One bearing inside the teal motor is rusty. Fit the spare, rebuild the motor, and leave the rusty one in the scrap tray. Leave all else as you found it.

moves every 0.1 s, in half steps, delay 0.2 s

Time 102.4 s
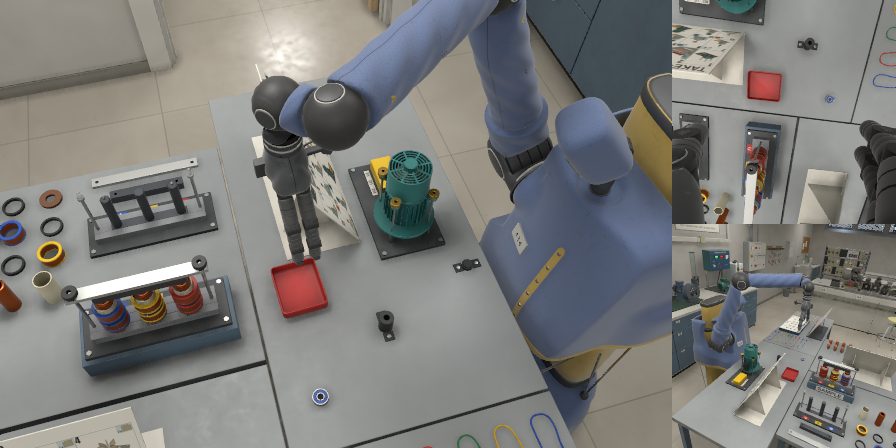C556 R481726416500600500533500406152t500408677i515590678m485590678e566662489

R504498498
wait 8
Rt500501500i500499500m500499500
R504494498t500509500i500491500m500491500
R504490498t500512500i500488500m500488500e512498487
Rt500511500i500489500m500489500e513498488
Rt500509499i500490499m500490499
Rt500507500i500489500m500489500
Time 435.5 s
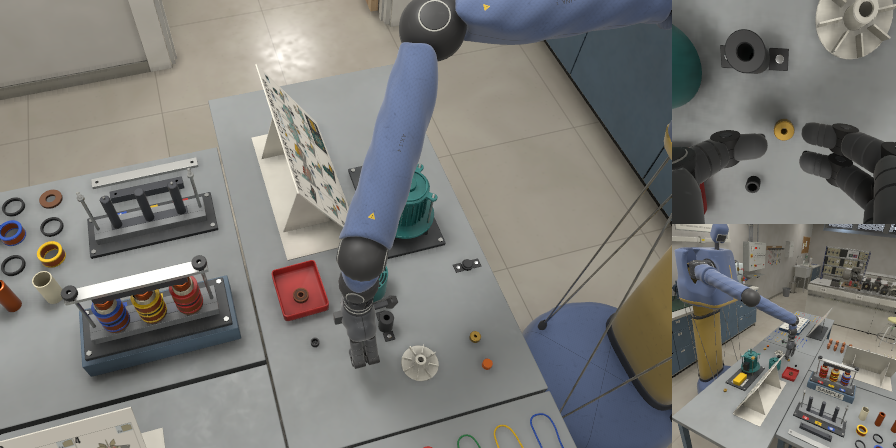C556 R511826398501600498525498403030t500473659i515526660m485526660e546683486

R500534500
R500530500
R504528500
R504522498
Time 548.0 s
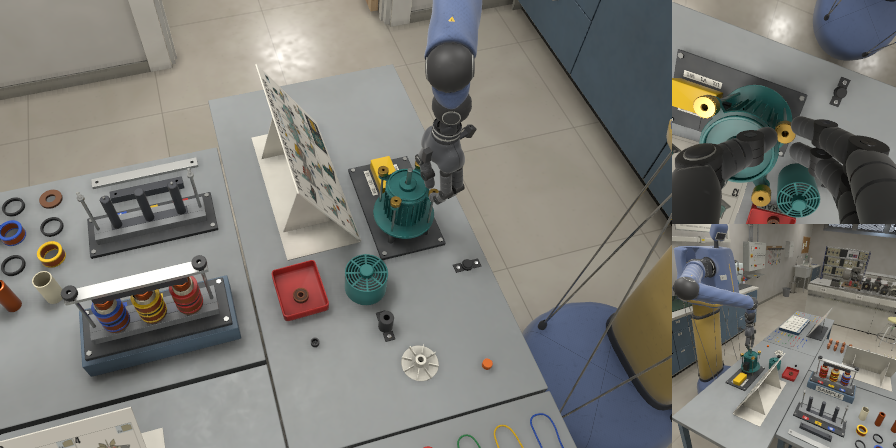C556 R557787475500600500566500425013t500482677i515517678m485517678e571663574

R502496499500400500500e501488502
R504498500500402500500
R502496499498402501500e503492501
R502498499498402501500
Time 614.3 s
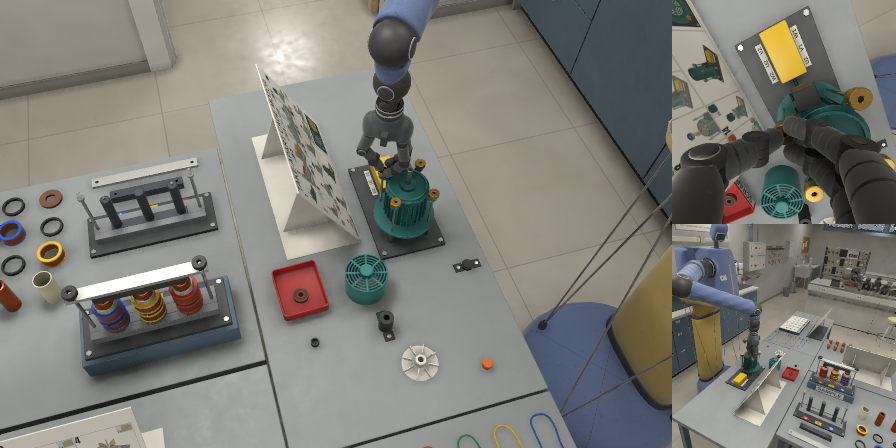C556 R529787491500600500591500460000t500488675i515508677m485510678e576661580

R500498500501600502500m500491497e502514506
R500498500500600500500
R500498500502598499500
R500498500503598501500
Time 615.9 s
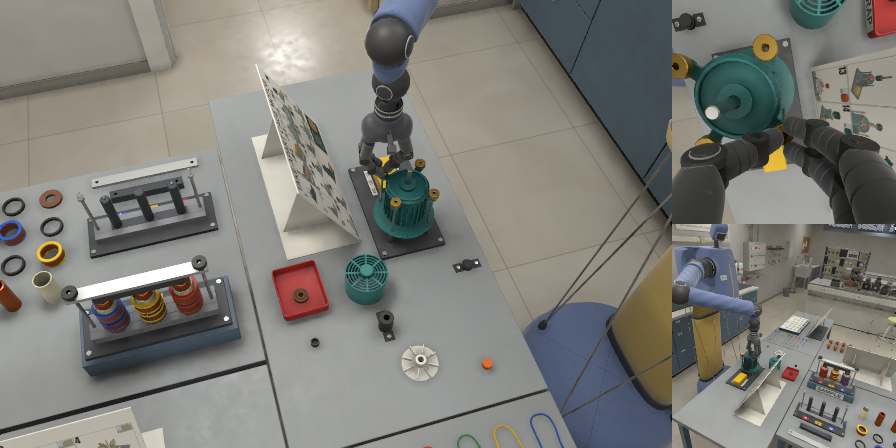C556 R528787491500600500401500513000t500488675i515508677m485510678e578670582

hold
R505496502t500506498i500495498m500492497
R505496502500492500500t500502499i500500499m500497498
R504494500500478500500t500497501i500506501m500503500
R504494500500462500500t500494501i500508501m500507500e501490502
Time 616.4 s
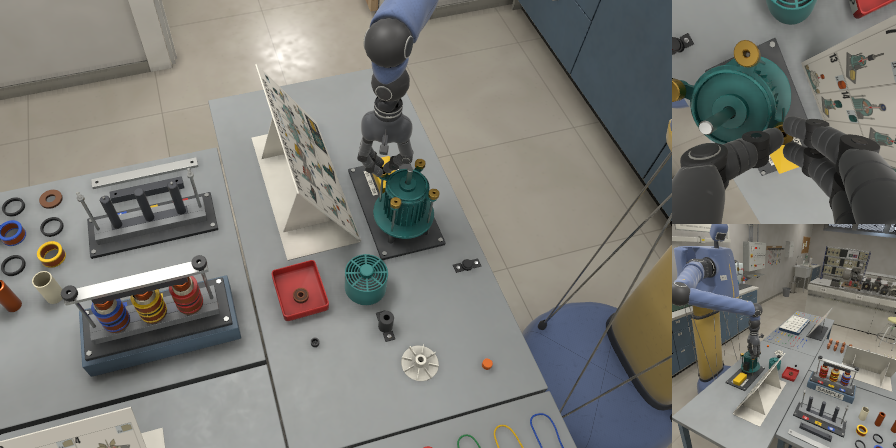C556 R528787491500600500402500518000t500488675i515508677m485510678e578670582

R503494501501436502500t500493502i500508501m500507500
R502494499501414502500t500496501m500505500
R501496497500404500500i500502500
R501496497500400500500e496490495
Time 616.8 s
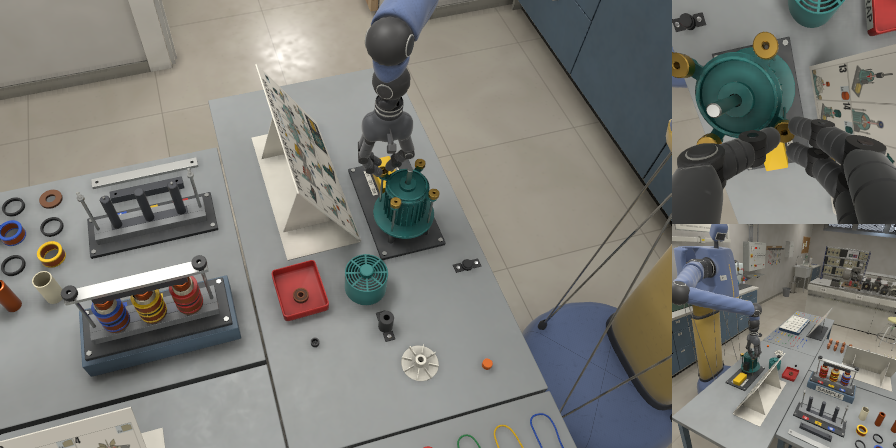C556 R529787492500600500401500483011t500482676i515516678m485516678e578669582

R504498498500400500500
R504496498500400500500
R504498498500402500500e497490497
R502496499500402500500
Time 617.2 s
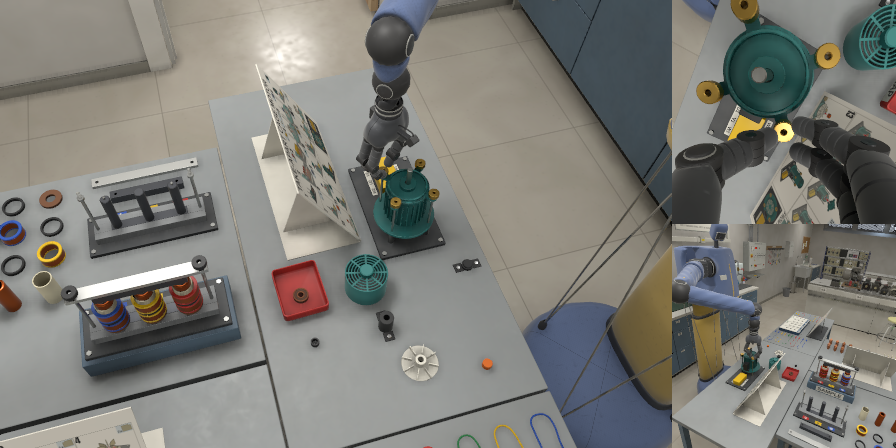C556 R529787492500600500438500422012t500482677i515517678m485517678e577667582

R504496498500400500500
R504494498500400500500e495490498
R503496497500400500500
R501496497500402500500
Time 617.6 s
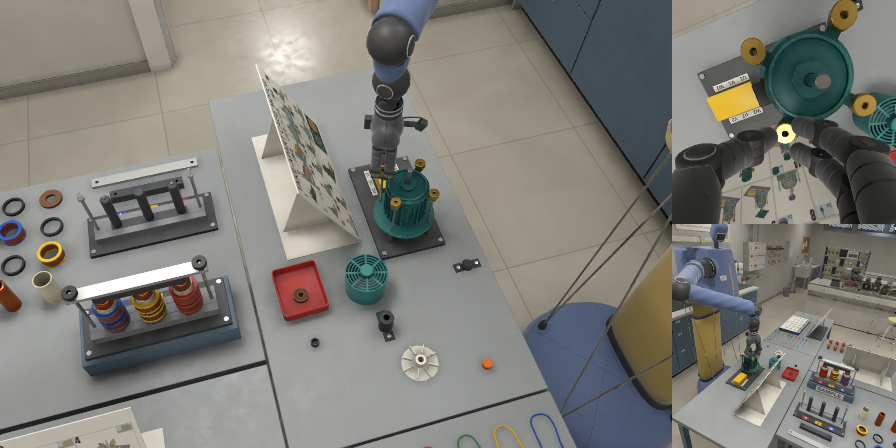C556 R529787492500600500504500400012t500482677i515517678m485517678e577664581

R504500498500400500500e497490499
R502498499500402500500
R501496497500402500500
R504496498500400500500e498488501
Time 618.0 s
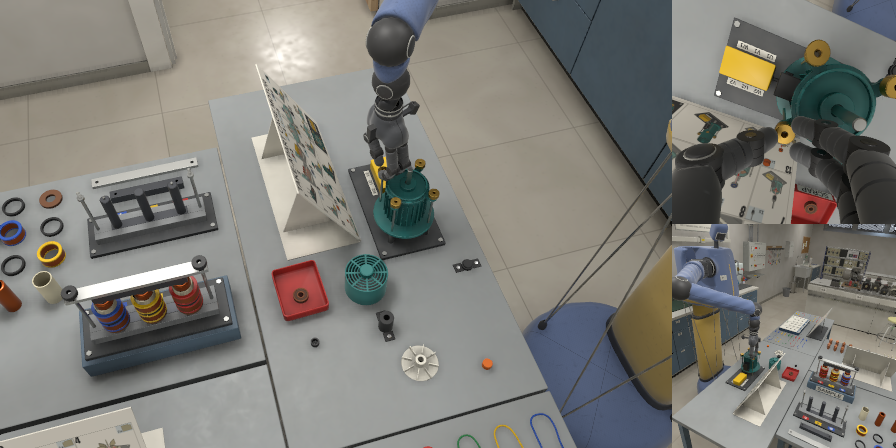C556 R529787491500600500569500427012t500482677i515517678m485517678e576661580

R504496498498402501500
R504496498498402501500
R504500498500402500500e498490496
R502496499501400502500
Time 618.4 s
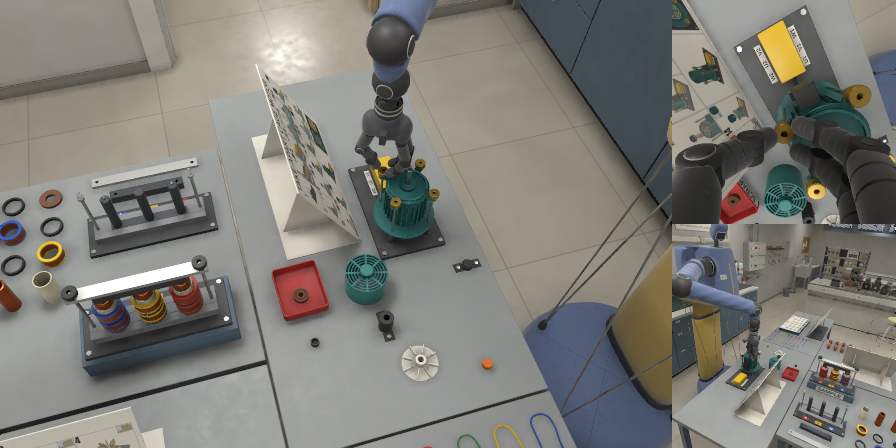C556 R529787491500600500600500491012t500482677i515517678m485517678e576659580

R502494499500400500500
R502494499500402500500e495482493
R503498497500402500500
R503496497500400500500
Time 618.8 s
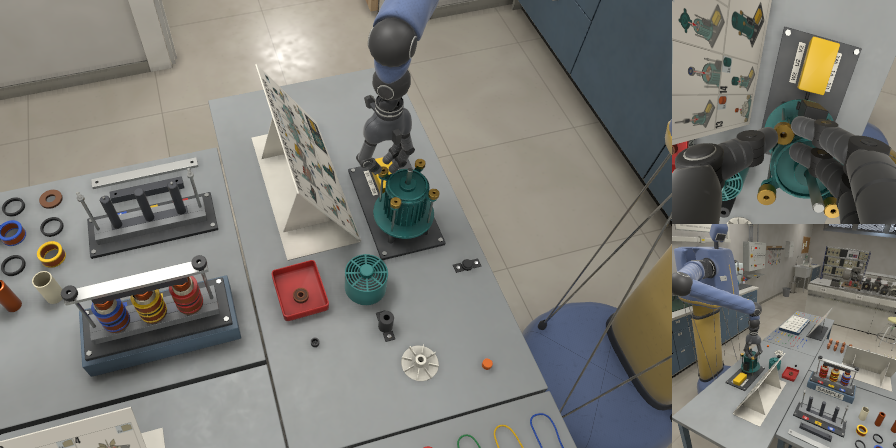C556 R529787492500600500581500559012t500482677i515517678m485517678e575656578

R504500498500400500500
R502496499498402501500e502488499
R502496499498402501500
R504498498500400500500
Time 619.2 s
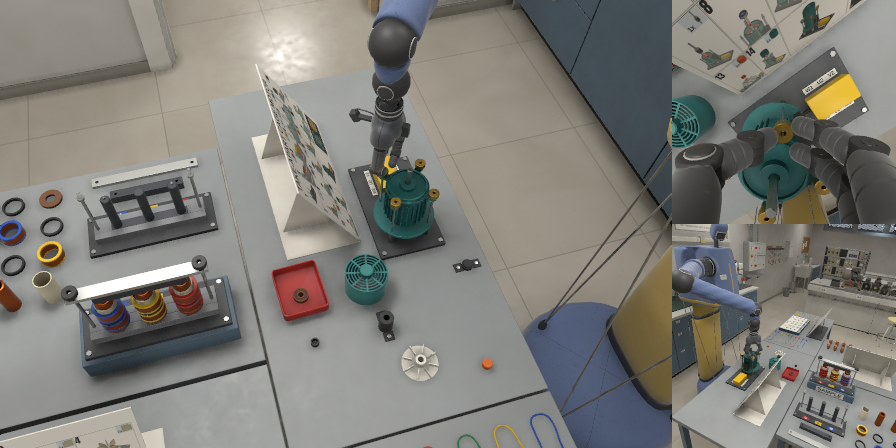C556 R529787491500600500522500598012t500482677i515517678m485517678e574653577

R503496497500402500500e494484491
R503500497500402500500
R502498499500404500500
R504500500500432500500
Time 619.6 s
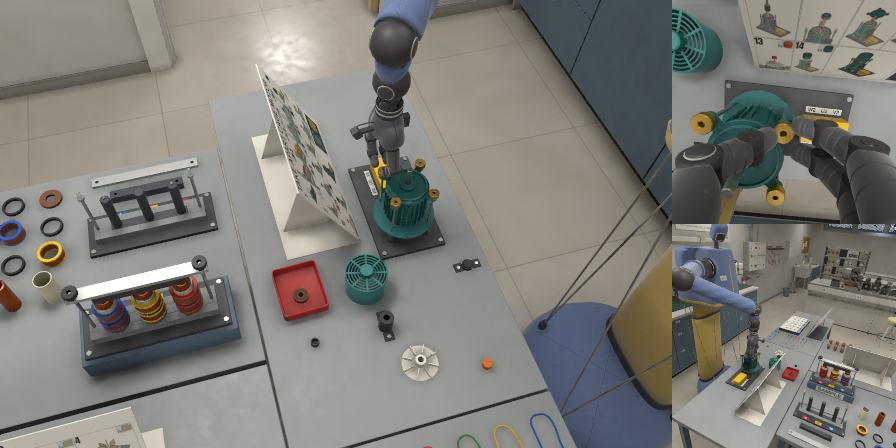C556 R529787491500600500453500588012t500482677i515517678m485517678e573649576

R504498498500472500500
R504498498500494500500
hold
hold
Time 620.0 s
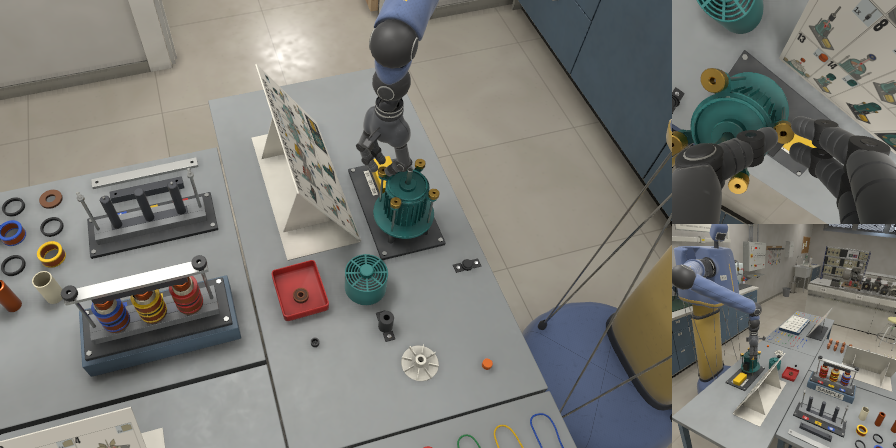C556 R529787492500600500422500563012t500482677i515517678m485517678e573649575

R501496497t500502500i500498500m500498500
Rt500505500i500495500m500495500
R502496499500504500500
R502496499500508500500t500505500i500495500m500495500e500498500
R502498499500520500500t500505500i500495500m500495500
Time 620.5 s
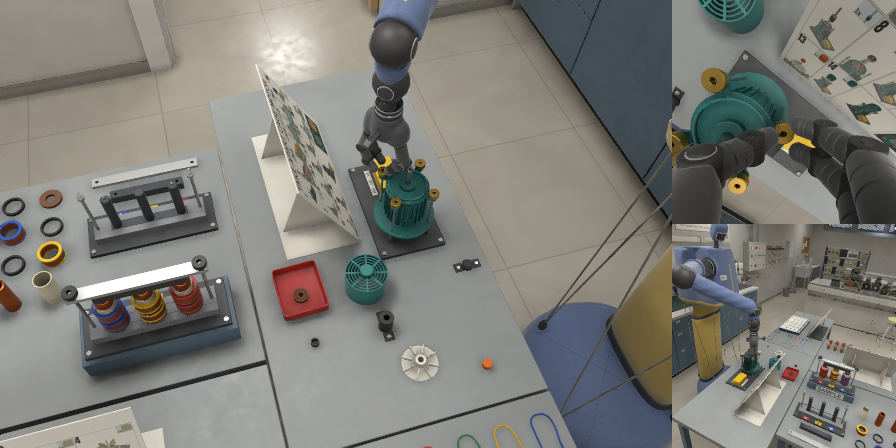C556 R529787491500600500422500563008t500484677i515514678m485514678e573649575

R502498499500536500500t500506500i500495500m500495500
R502498499501564502500t500503500i500499500m500498500
R502500499501586502500t500504498i500498499m500498499e502518504
R502502499502596499500t500507496i500495497m500495497
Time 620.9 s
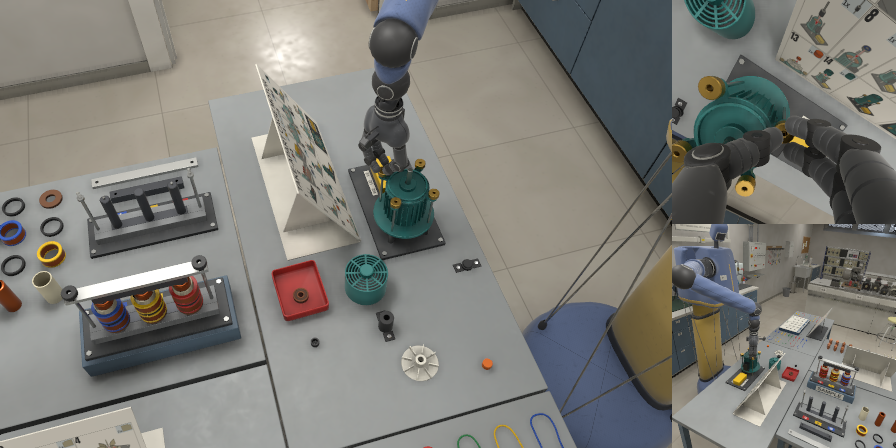C556 R529787491500600500436500577000t500489677i515510678m485510678e574649576

R502500499502600499500t500510494i500492496m500492496
R502500499501602502500t500510495e506520510
R502500499501602502500
R502500499500600500500i500493497
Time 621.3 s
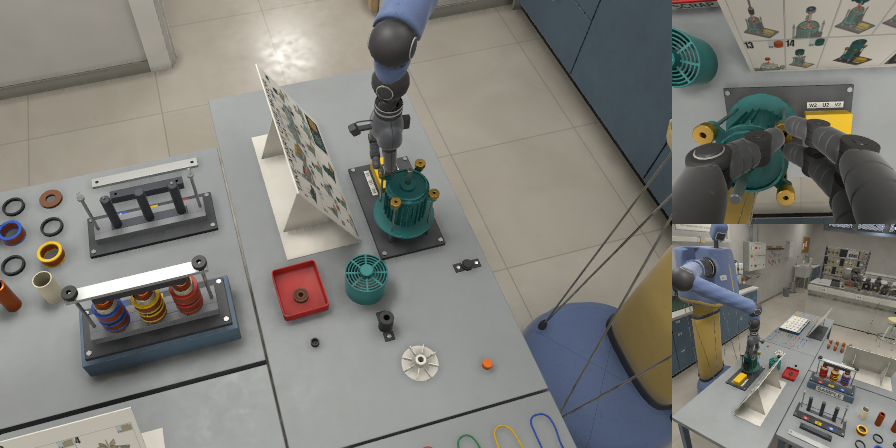C556 R529787491500600500500500600000t500489676i515510678m485510678e574653577

R502500499500600500500e502518506
R502500499503600501500
R502500499503602501500
R502500499500600500500e506520509
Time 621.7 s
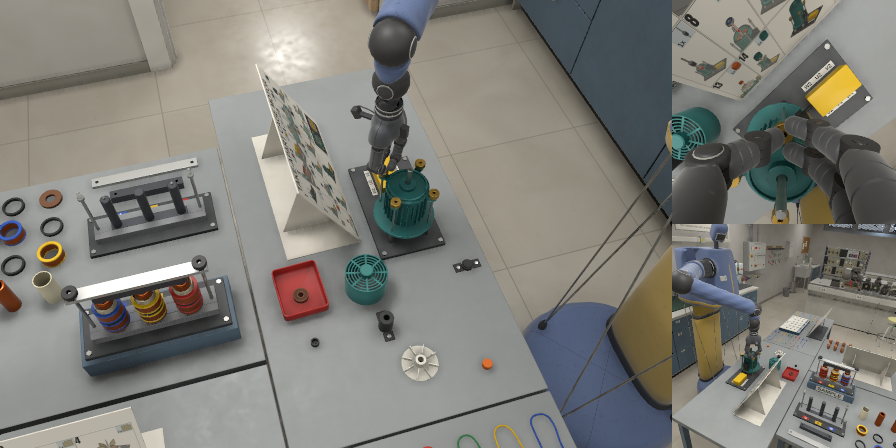C556 R529787491500600500567500575000t500489676i515510678m485510678e574656578

R501500502500600500500
R501500502500600500500
R502500499503602501500e502516504
R503500501503600501500
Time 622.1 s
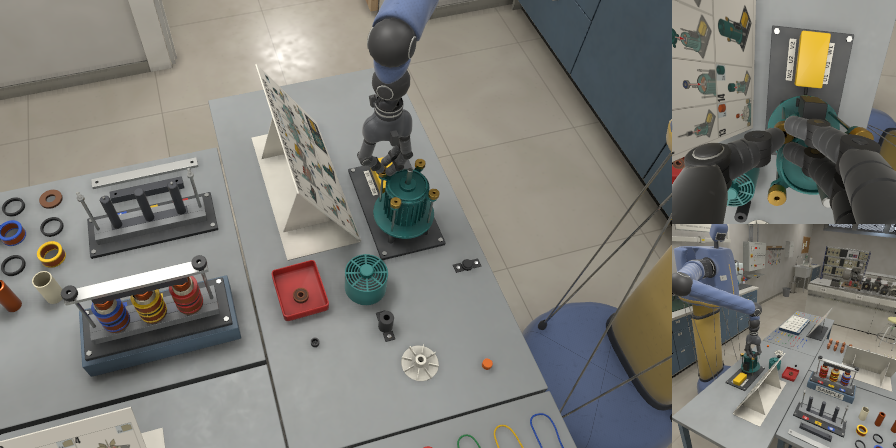C556 R529787491500600500599500512000t500489676i515510678m485510678e576659579

R502500499502600499500e501516502
R503500501500600500500
R503500501501602502500e503514507
R503500501501600502500
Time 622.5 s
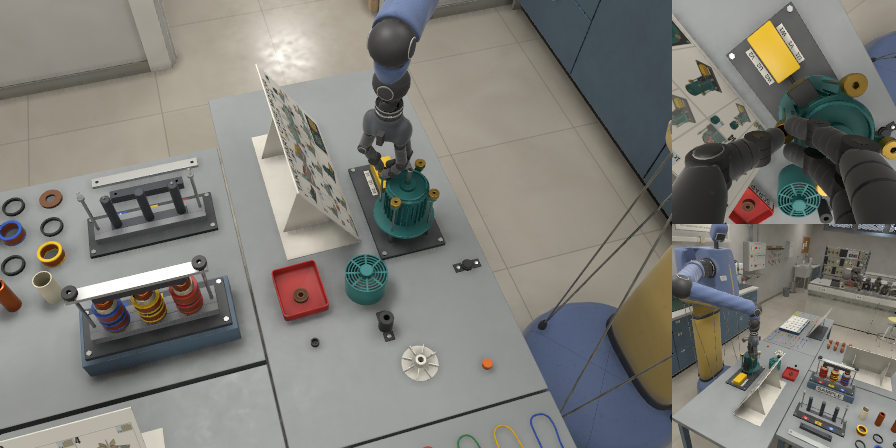C556 R529787491501600500583499444000t500489676i515510678m485510678e576662580

R503500501502600499500
R503500501502600499500
R503500501502602499500e500510500
R503500501501598502500
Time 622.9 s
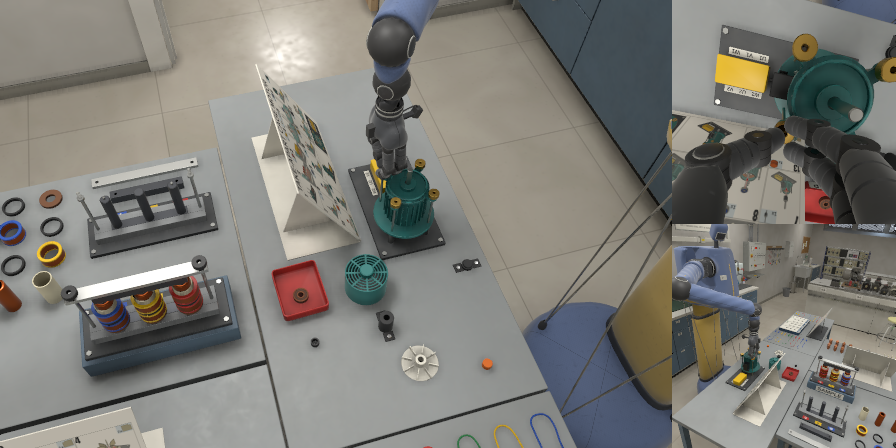C556 R529787491500600500525500403000t500489676i515510678m485510678e577665581

R503500501501600502500
R503500501502600499500e500510500
R503500501502600499500
R502498499502600499500
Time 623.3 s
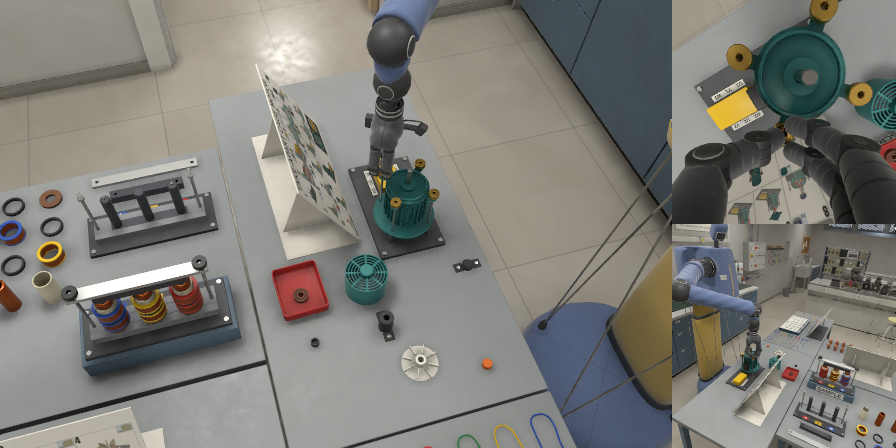C556 R529787491500600500455499411000t500489676i515510678m485510678e577667581

R503498501500598500500
R503500501500600500500e503514503
R503500501500600500500
R503498501502596499500
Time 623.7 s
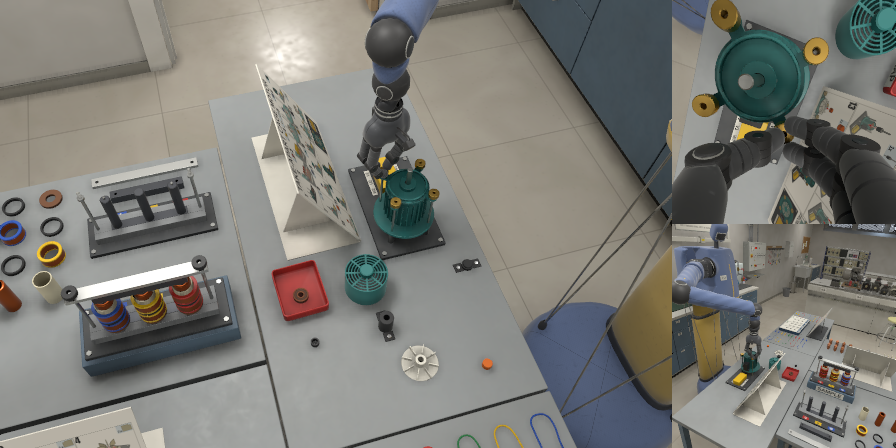C556 R529787491500600499407500463000t500489676i515510678m485510678e578669582

R503498501503568501500e500508500
R503498501501530502500
hold
R503498501500500500500
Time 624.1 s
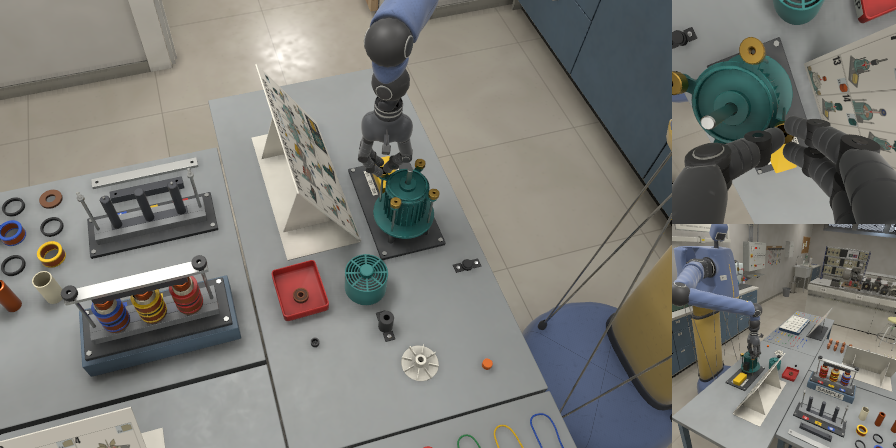C556 R529787491500600500402500519000t500489676i515510678m485510678e578670582

hold
R502498499502498499500t500507497i500495498m500495498
R503498501500494500500t500500499i500501499m500501499
R503496501500482500500t500494500i500506500m500506500
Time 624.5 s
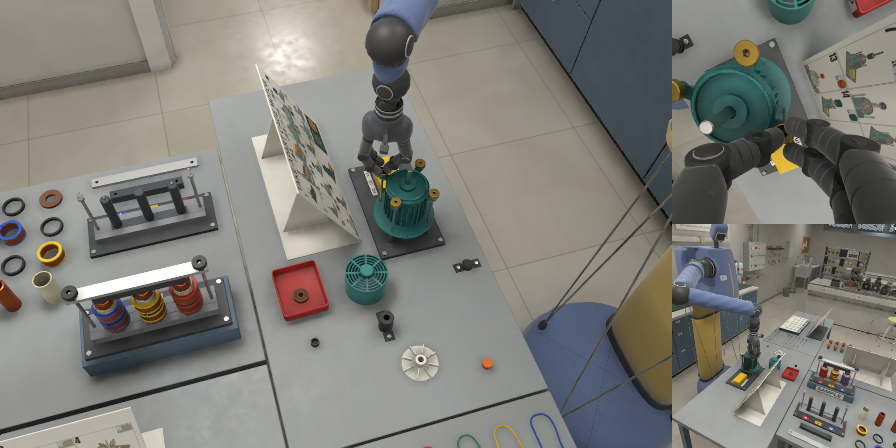C556 R529787491500600500402500520000t500489676i515510678m485510678e578670582

R503496501501466502500t500493500i500507500m500507500
R504494498501440502500t500493501i500507501
R504496498500418500500i500503501e496492495
R504496498500406500500t500499500
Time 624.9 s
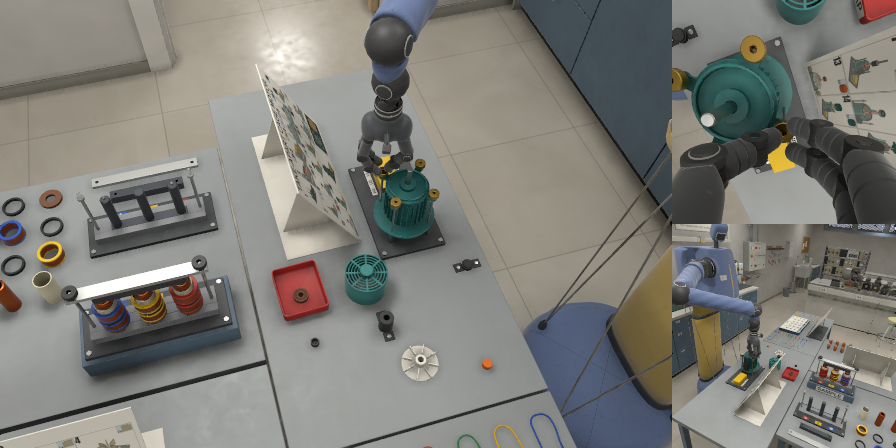C556 R528787492500600500400500502009t500484676i515515677m485515678e578670582

R501496497500400500500e497488497
R503496497500400500500
R502496499500400500500
R502496499500400500500e497488497
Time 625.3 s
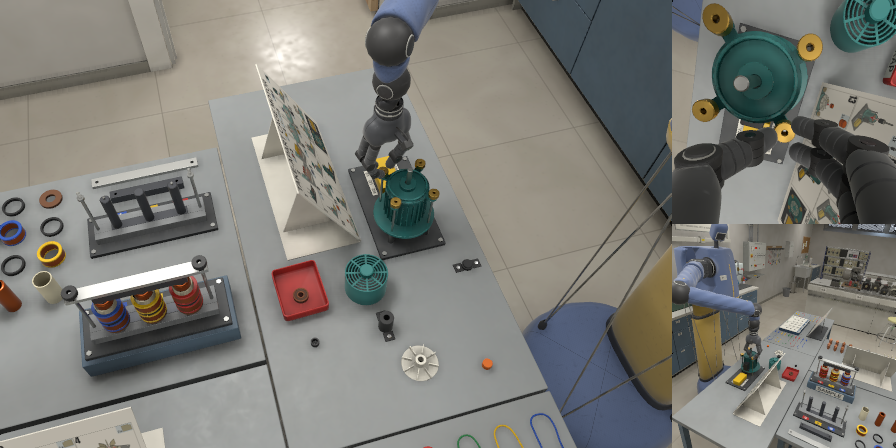C556 R529787492500600500421500438012t500482676i515517678m485517678e577668582

R504496498500400500500
R503496497500400500500
R502496499500400500500e497490497
R502498499500400500500
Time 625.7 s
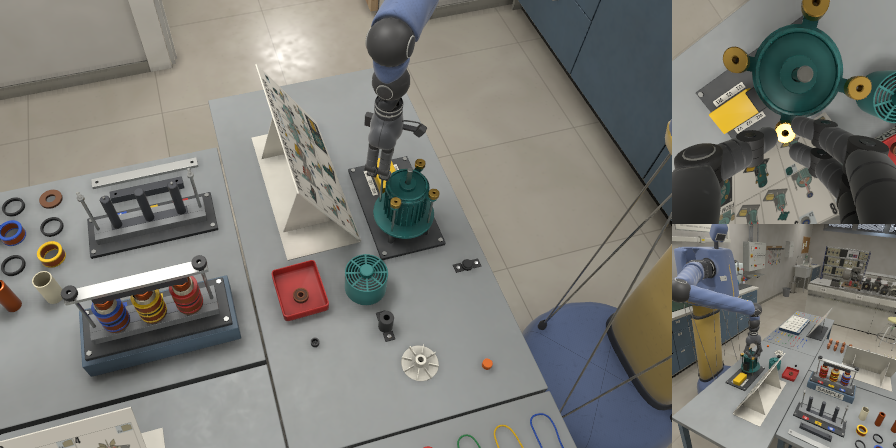C556 R529787492500600500482500402012t500482676i515517678m485517678e577665581

R503496497500400500500
R506500498500402500500e498492494
R502496499500402500500
R502496499500402500500
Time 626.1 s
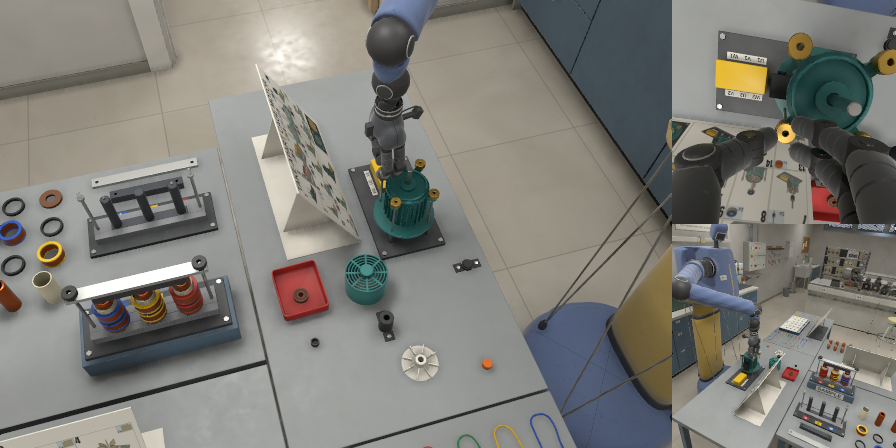C556 R529787491500600500552500414012t500482676i515517678m485517678e576663580

R504496498500402500500e498490501
R504496498498400501500
R501496497498402501500e499486498
R504500498500400500500
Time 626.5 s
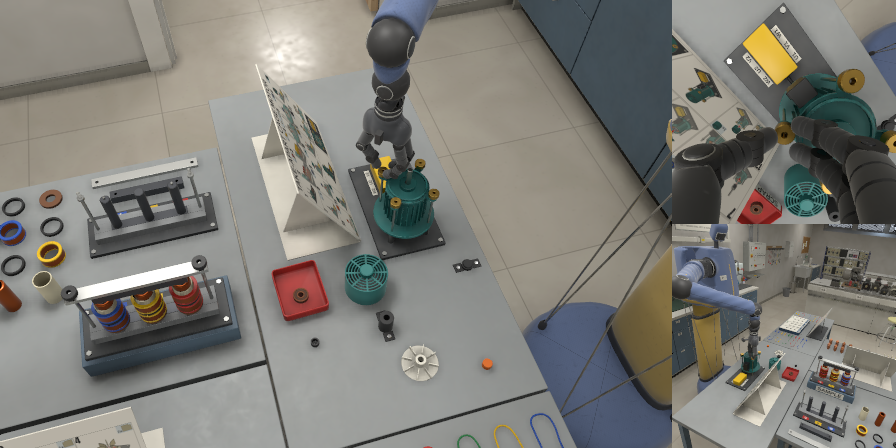C556 R529787492500600500595500469012t500482676i515517678m485517678e576660580

R502496499500402500500
R502496499500402500500e499488498
R504496498500400500500
R503496497500400500500e495484493
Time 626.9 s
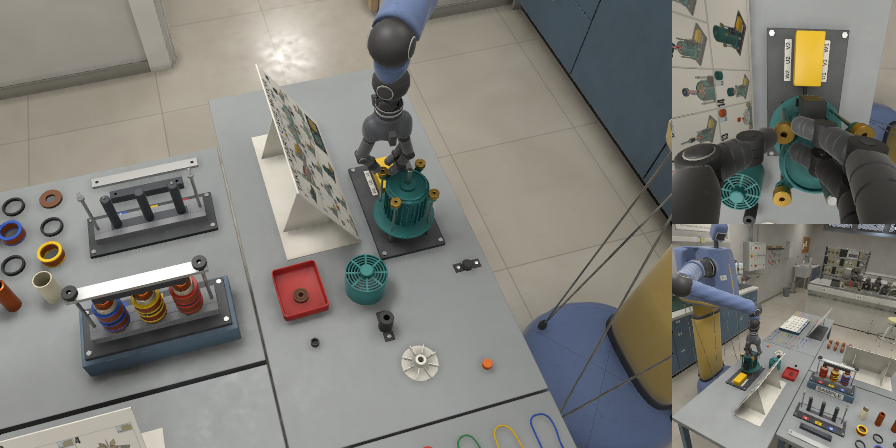C556 R529787492500600500592500540012t500482676i515517678m485517678e575657579

R503494497500402500500
R504498498500402500500
R504500498498402501500e498490496
R502496499498400501500
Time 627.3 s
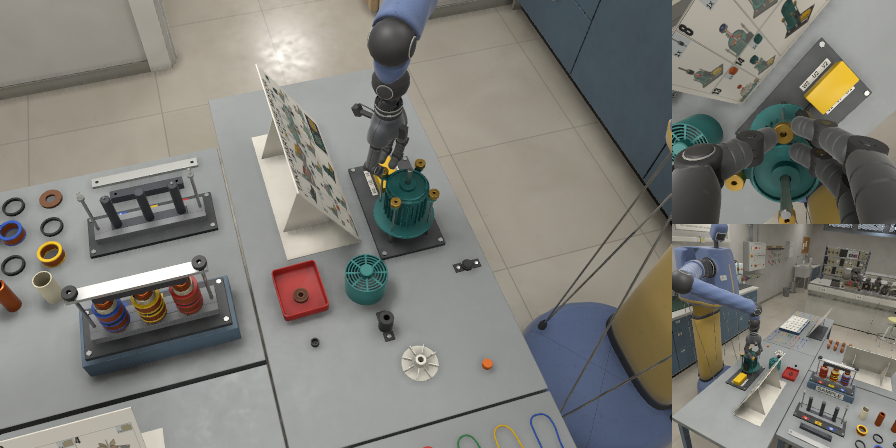C556 R529787491500600500542500591012t500482676i515517678m485517678e574654577

R502496499500402500500
R504500498500400500500
R503500497500402500500e498488494
R504498498500400500500
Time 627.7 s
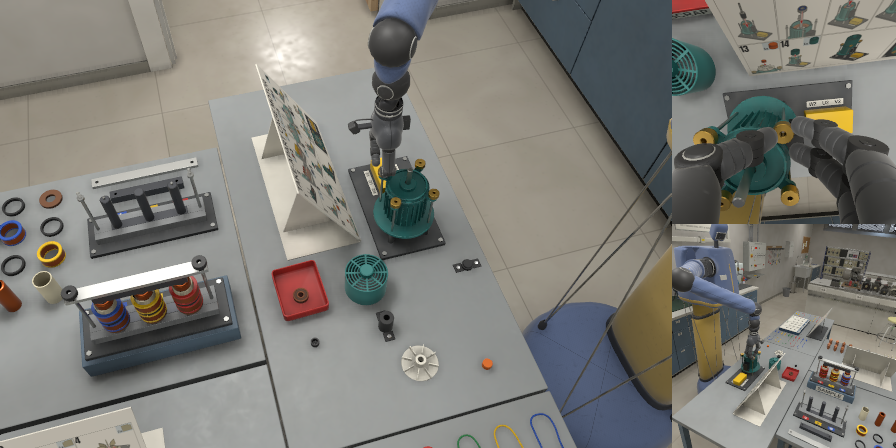C556 R529787492500600500472500596012t500482676i515517678m485517678e574651576

R502496499500426500500
R502496499500466500500
hold
hold
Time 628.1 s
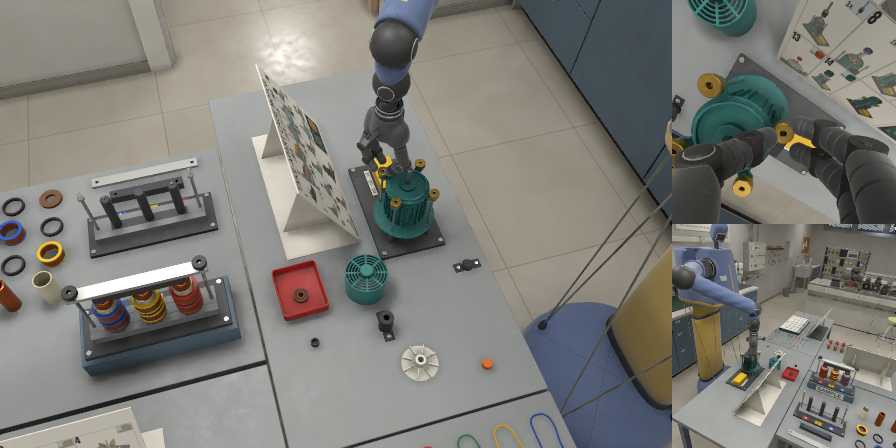C556 R529788492500600500423500564012t500482676i515517678m485517678e573649575

R503496497500500500500i500499500
Rt500504501i500494500m500496501
hold
R502496499500504500500t500505500i500494500m500495500
R502498499500508500500t500506500i500494500m500494500
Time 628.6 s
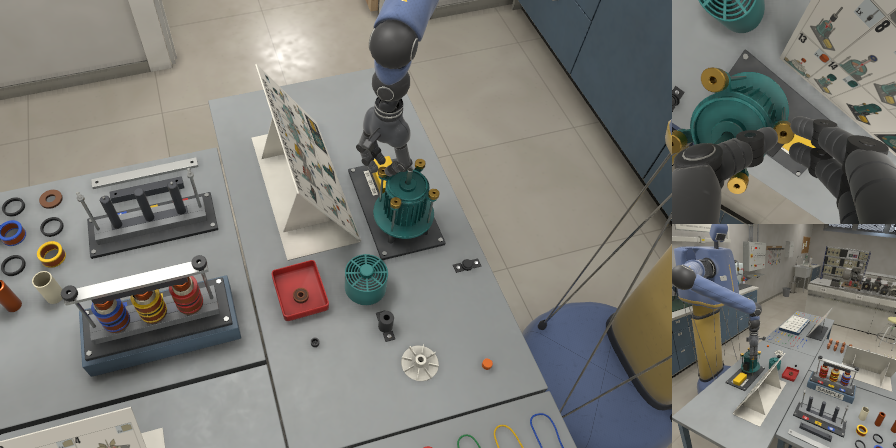C556 R529788492500600500422500562009t500483677i515514678m485515678e573649575

R502498499500520500500t500507500m500494500e501500502
R502498499500536500500t500504500i500499500m500498500
R502500499501564502500t500504497i500496497m500498498
R502502499501588502500t500506496i500494497m500496497
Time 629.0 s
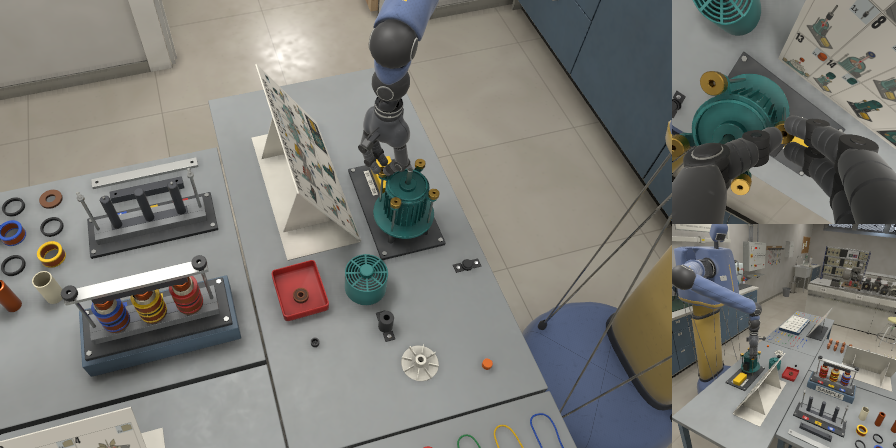C556 R529787491500600500429500570000t500488678i515509679m485509679e573649575

R502500499500596500500t500509495i500491496m500493496e503520507
R502500499502600499500
R504500498502600499500
R502498499501600502500e506520509
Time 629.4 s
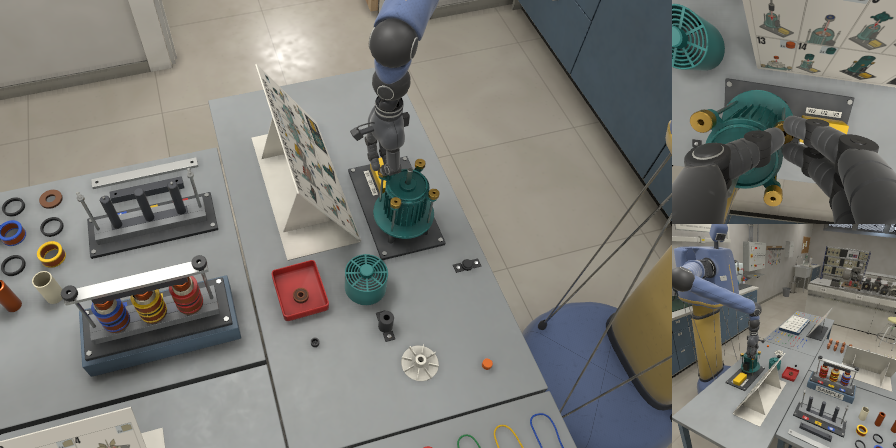C556 R529787492500600500482501598000t500489676i515509678m485509678e574652577

R502500499501602502500
R502500499500600500500
R502500499500600500500e502518504
R502500499502602499500
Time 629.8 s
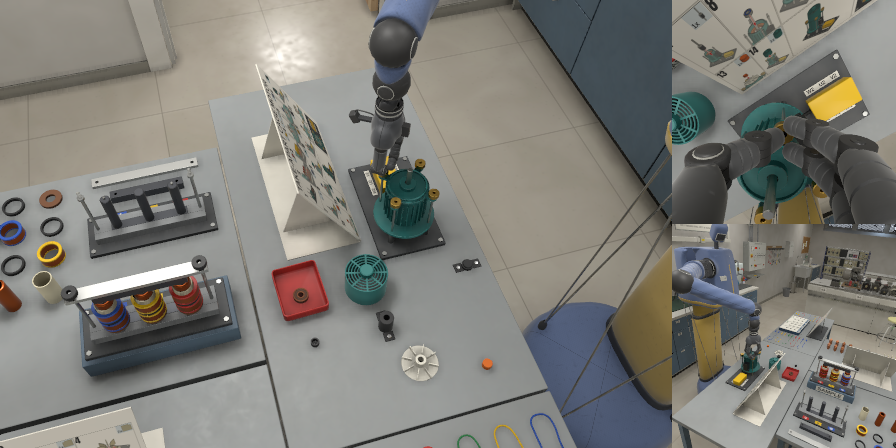C556 R529787491500600500551500586000t500489676i515509678m485510678e575656578

R502500499502600499500
R502500499501600502500
R502500499501600502500
R502500499500598500500
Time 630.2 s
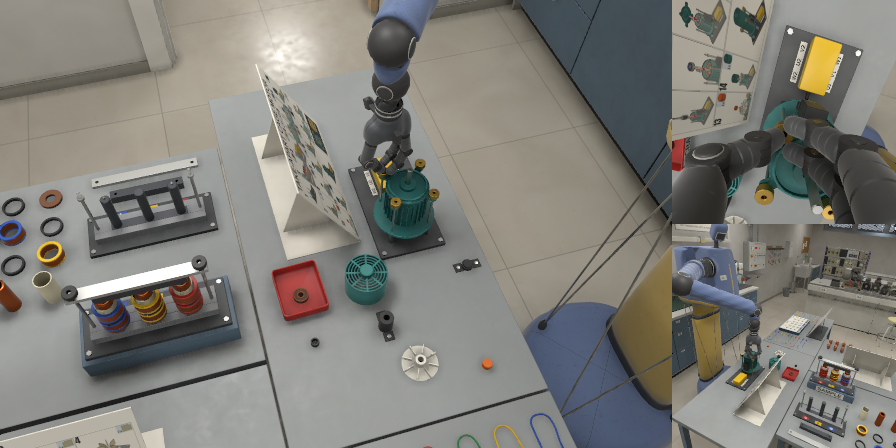C556 R529787491500600500595500530000t500489676i515509678m485510678e575659579

R500498500500600500500
R500498500500600500500
R502500499500600500500
R502500499501600502500e498498501
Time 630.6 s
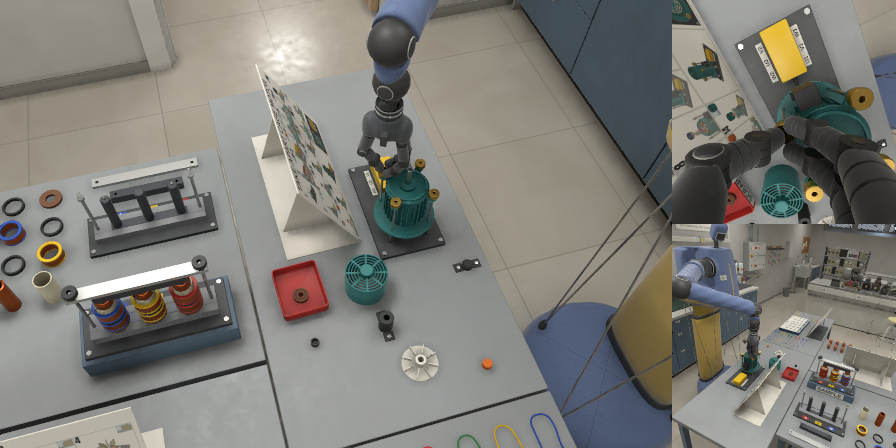C556 R529787491500600500592500460000t500489676i515509678m485510678e576664581

R502500499503600501500
R502500499502600499500
R500498500500600500500
R501498502501600502500
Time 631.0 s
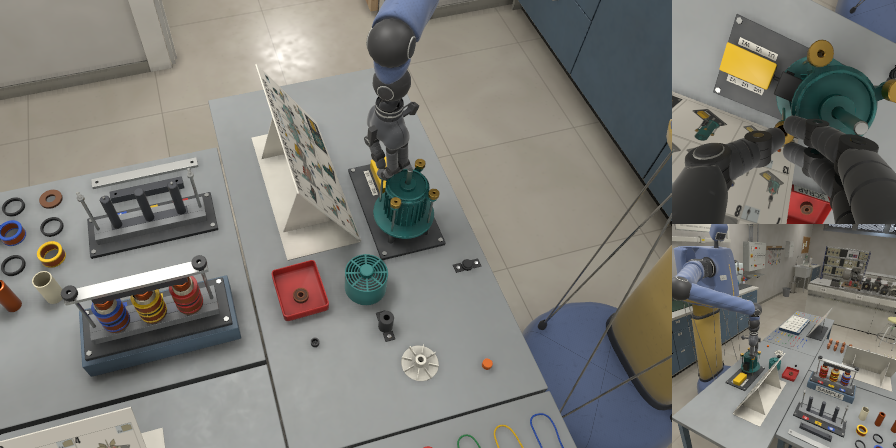C556 R529788491500600500543500410000t500489676i515509678m485510678e576664580

R503498501501602502500e501506502
R502498499500600500500
R500498500500600500500
R503500501502600499500e503516503
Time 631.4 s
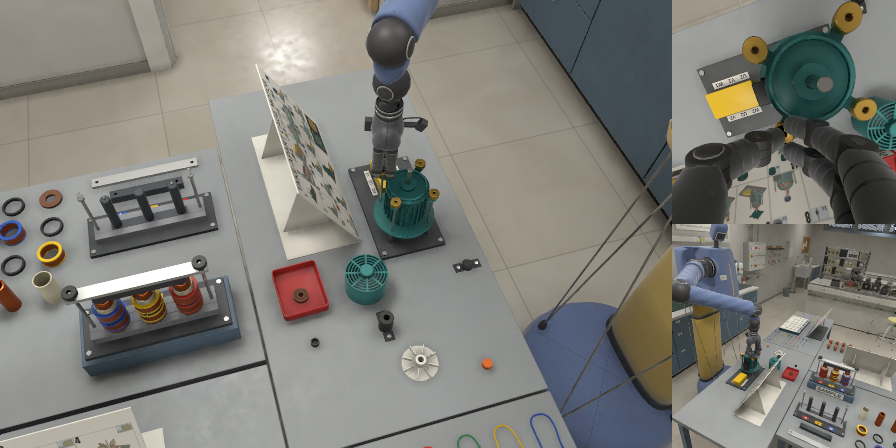C556 R529788491500600500472500404000t500489676i515509678m485510678e577666581

R503498501503600501500
R503498501503600501500e503512503
R503498501501598502500
R503498501500600500500e504510505
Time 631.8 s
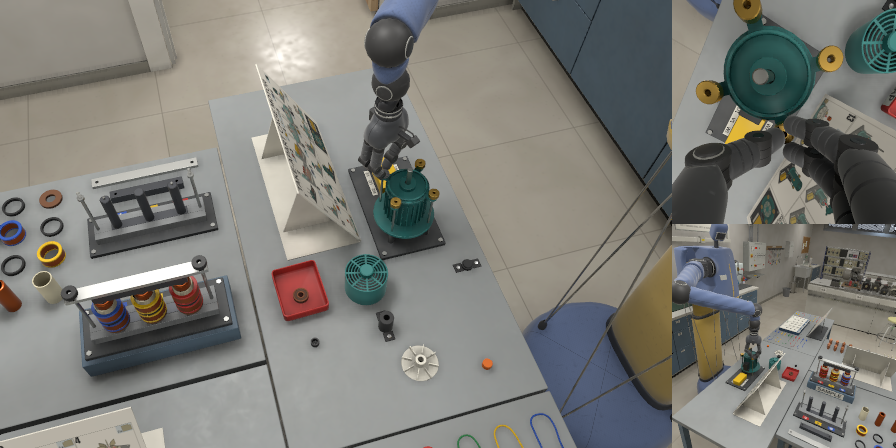C556 R529788491500600500415500447000t500489676i515509678m485510678e577669582

R503498501500598500500
R503498501502568499500
hold
R503498501501506502500
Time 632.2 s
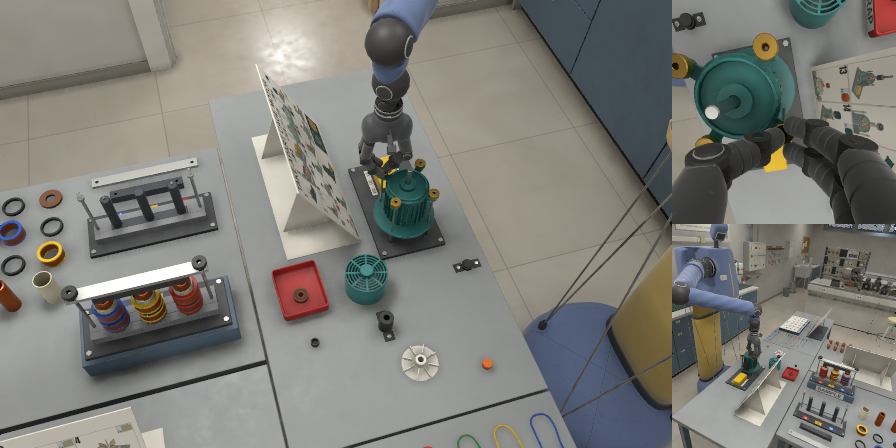C556 R529788491500600499401500513000t500489676i515509678m485510678e578671582

hold
hold
R503498501502496499500
R503496501502492499500t500506497i500495497m500495498
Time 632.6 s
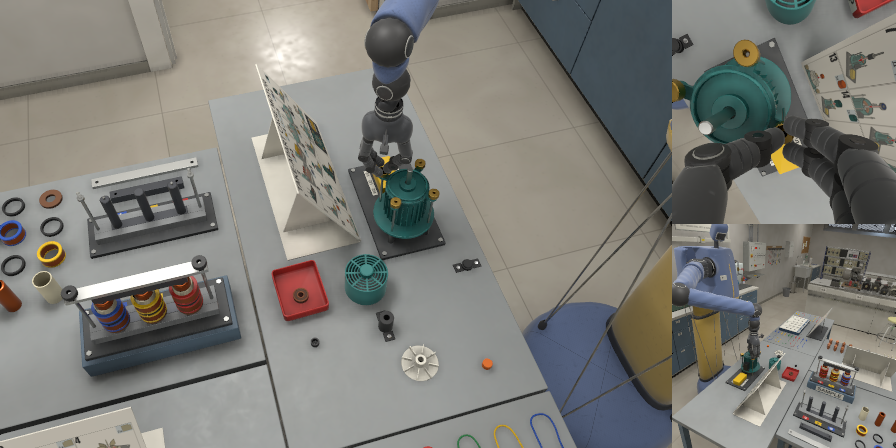C556 R529788491500600500402500519000t500489676i515509678m485510678e578671582

R503496501500480500500t500499499i500501499m500501500
R503494501500462500500t500494500i500507499m500506500e501492502
R503494501501434502500t500493501i500508500m500508501
R504494498501412502500i500508501
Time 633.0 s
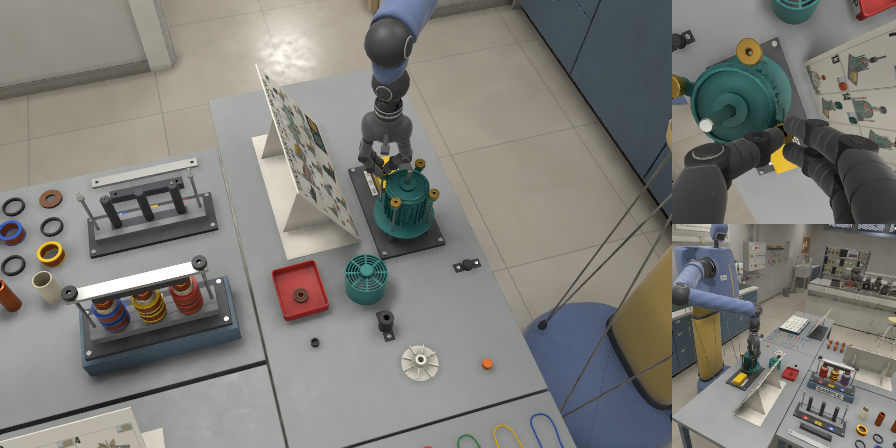C556 R529788491500600499400500510000t500489676i515509678m485509677e578670582

R504496498500400500500i500504501e496492495
R503496497500398500500m500501500
R501496497500398500500e497488497
R504500498500400500500
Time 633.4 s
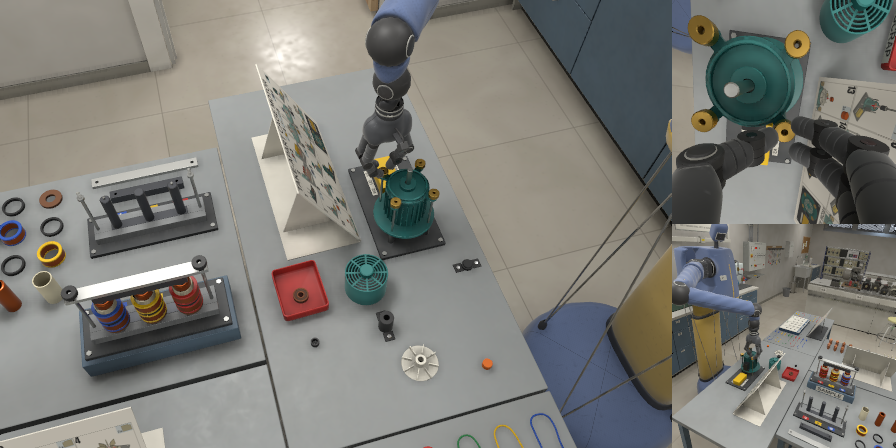C556 R529787492500600500414500449012t500482677i515517678m485517678e577668582

R502496499500398500500
R504496498500398500500e496490495
R504496498500400500500
R503496497500400500500
